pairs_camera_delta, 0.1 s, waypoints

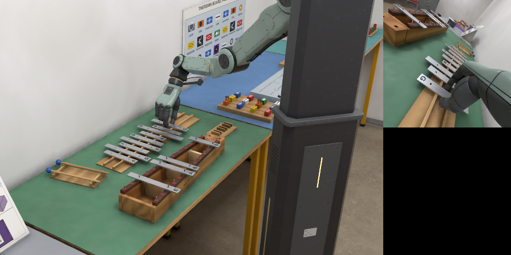R -95 -18 2215, -4 90 43, -53 34 -78, 12, tips 20 34 149, 21 78 150, 8 52 89, -14 48 80. Base. Camera 994, 3 -90 -44

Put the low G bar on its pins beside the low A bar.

position x=+0 y=-1 z=+0 grip=-12 thumb thumb_x=+0 thumb_y=+5 thumb_z=+0 index index_x=+0 index_y=-5 index_z=+0 middle middle_x=+0 middle_y=+0 middle_z=+0 ring ring_x=+0 ring_y=+0 ring_z=-1 | base forward=+0 left=+0 turn_left=+0.0
